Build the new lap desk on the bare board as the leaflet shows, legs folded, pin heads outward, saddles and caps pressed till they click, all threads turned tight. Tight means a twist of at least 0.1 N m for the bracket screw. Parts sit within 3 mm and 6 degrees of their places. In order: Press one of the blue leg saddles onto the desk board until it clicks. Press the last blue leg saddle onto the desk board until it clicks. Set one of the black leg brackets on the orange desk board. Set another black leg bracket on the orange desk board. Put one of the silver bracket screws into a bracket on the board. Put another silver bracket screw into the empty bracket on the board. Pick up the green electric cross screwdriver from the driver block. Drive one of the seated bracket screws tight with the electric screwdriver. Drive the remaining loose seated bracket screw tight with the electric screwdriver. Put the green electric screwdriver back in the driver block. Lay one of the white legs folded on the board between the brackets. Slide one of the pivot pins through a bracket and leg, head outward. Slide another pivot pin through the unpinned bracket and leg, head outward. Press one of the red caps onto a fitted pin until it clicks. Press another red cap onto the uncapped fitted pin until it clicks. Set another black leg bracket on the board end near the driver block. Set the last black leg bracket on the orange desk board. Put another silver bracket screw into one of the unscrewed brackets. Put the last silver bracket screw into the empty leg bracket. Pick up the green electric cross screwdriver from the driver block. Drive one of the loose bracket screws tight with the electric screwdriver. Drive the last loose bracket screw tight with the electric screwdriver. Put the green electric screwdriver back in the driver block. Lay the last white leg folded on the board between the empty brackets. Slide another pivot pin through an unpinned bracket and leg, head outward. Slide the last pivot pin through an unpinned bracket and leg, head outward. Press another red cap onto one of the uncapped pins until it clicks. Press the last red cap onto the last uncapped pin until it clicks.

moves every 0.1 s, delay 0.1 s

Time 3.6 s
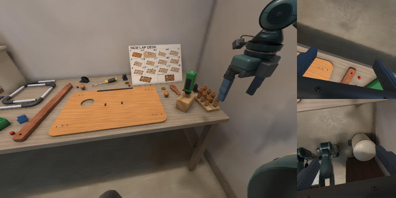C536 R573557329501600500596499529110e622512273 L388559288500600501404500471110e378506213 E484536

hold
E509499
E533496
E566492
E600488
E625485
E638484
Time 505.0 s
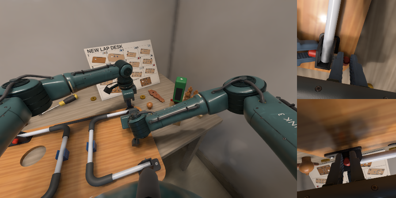C540 R481611350474559576405499469013e564550312 L475611363499600503467497594013e422550308 E500540

hold
R498500509 L504502493
R499500506 L503502495
R500500503 L502502497
R500500501 L501502499
R501500499
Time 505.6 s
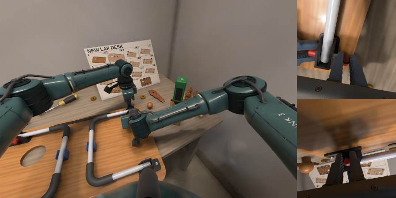C540 R481611350474559577405499469013e564550312 L476611363500600501468499595013e423550308 E500540

R501500497
hold
R501500497
L500500500
hold
L500499501
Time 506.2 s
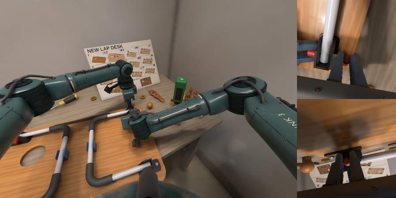C540 R481611349474558577405499469013e564550311 L476611363500600500468500595014e424551308 E500540

L499498503
L498493505
L497480505
L493469504
R499500501 L478471501
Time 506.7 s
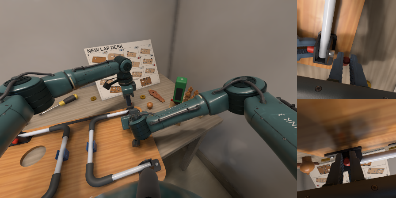C540 R481611349474558577405499469013e564550311 L475606365500600500468500595014e424549309 E500540

R497500504500499500500e499501500 L462481498e471488491
R495499508500498500500e497496501 L453492495
R493499512500497500500e496495501 L451500494
R493499514500497500500e498499500 L451506494
R492499515501496500500e498499500 L455506495
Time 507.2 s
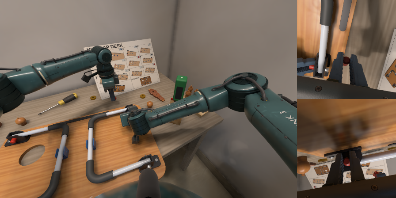C540 R479609352472559576406499466013e564548312 L454598363500600500468500595014e410544303 E500540

R492500516501496500500 L471506497
R492500516501496500500 L489503499
R492499516500496500500
R492499516500496500500
R492499517501496501500
